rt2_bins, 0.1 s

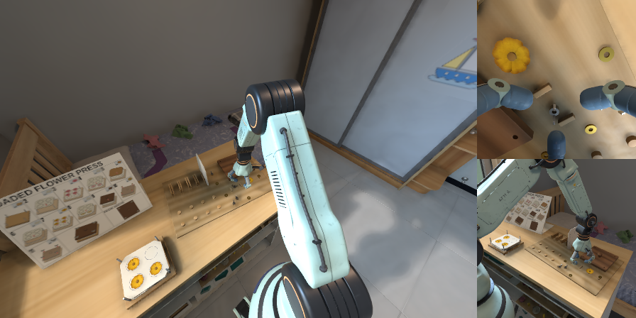R 451 -178 64, -1 1 -100, -31 95 1, 47, tips 0 -32 132, 27 16 133, -27 16 133. Base. Camera 36 161 751, 57 -43 -70, -60 -80 0

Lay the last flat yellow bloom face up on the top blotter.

0 130 113 127 129 129 132 170 128 128 128 128 128 128 128 128 128 128 128 128
